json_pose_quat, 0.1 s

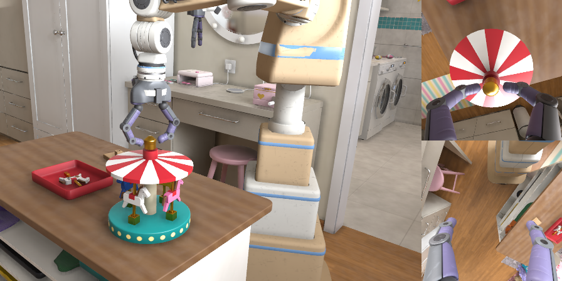R 364 -186 1093, 0 0 -100, 0 100 0, 126, tips 0 -74 146, 0 74 147. L 333 525 905, 0 0 -100, -72 -70 0, 36, tips 0 27 130, 0 -26 130. Base. Camera 96 1317 1177, 12 -95 -30, -99 -14 5
{"right": {"position": [0.364, -0.186, 1.093], "rotation": [0.001, 0.000, -1.000, 0.000], "gripper": 0.126, "thumb": [0.000, -0.074, 0.146], "index": [0.000, 0.074, 0.147]}, "left": {"position": [0.333, 0.525, 0.905], "rotation": [0.000, -0.921, 0.389, -0.002], "gripper": 0.036, "thumb": [0.000, 0.027, 0.130], "index": [0.000, -0.026, 0.130]}, "base": [0.000, 0.000, 0.000]}

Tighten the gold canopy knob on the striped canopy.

{"right": {"rotation": [0.002, 0.000, -1.000, 0.000]}, "left": {"rotation": [0.000, -0.921, 0.390, -0.003], "gripper": 0.017, "thumb": [0.000, 0.014, 0.130], "index": [0.000, -0.014, 0.130]}}
